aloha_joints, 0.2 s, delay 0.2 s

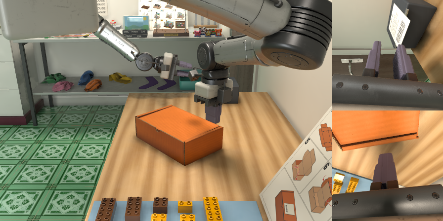R joints 66 33 -104 111 60 -74 -17, 393 -111 126, 0 0 -100, 98 20 0, 0. L joints 43 55 -87 81 -102 -26 80, 576 324 124, 86 -47 -21, -18 10 -98, 24. Torso joints 449. Base. Camera -119 -817 510, 43 82 -39, 88 -47 -1
[0.755, 0.953, -1.519, 1.417, -1.779, -0.459, 1.388, 0.26, 1.149, 0.584, -1.809, 1.942, 1.052, -1.286, -0.290, 0.00, 0.449, 0.000, 0.000, 0.000]

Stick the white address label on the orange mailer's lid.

[0.742, 0.837, -1.557, 1.230, -1.892, -0.623, 1.514, 0.26, 1.150, 0.587, -1.810, 1.943, 1.050, -1.287, -0.291, 0.00, 0.449, 0.000, 0.000, 0.000]
